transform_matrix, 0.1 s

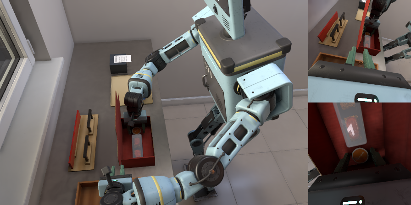R 475 22 826, 0 15 -99, 100 -10 -1, 62. L 580 319 1008, -9 -86 -50, -100 10 1, 22. Base. Camera 530 770 1841, -13 -67 -73, -98 20 0
right matrix: 0.098 0.995 0.005 0.475 0.984 -0.097 0.150 0.022 0.149 -0.010 -0.989 0.826; gripper: 0.062
left matrix: -0.039 -0.995 -0.089 0.580 -0.500 0.097 -0.860 0.319 0.865 0.011 -0.502 1.008; gripper: 0.022
base: 0.000 0.000 0.000

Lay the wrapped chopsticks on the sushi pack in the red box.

right matrix: 0.099 0.995 0.006 0.475 0.984 -0.099 0.149 0.022 0.149 -0.009 -0.989 0.828
left matrix: -0.039 -0.995 -0.089 0.579 -0.500 0.097 -0.860 0.319 0.865 0.011 -0.502 1.008
